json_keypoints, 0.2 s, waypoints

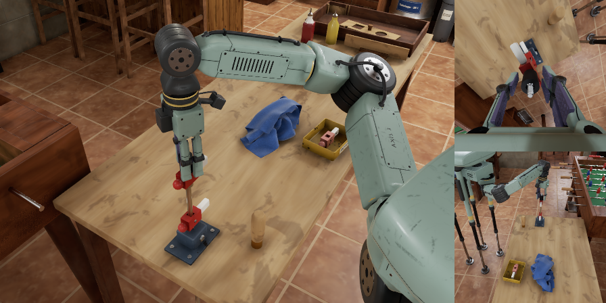R 653 117 253, 0 0 -100, -99 15 0, 45. Base. Camera 96 417 806, 62 -45 -64, -58 -81 0
{"arm": {"points": [652.9, 116.8, 373.2, 685.1, 112.4, 253.2, 621.3, 121.8, 253.1]}, "base": [0.0, 0.0, 0.000]}

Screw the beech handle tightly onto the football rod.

{"arm": {"points": [652.9, 116.8, 373.6, 686.5, 112.2, 253.7, 619.9, 122.0, 253.6]}, "base": [0.1, 0.0, 0.000]}
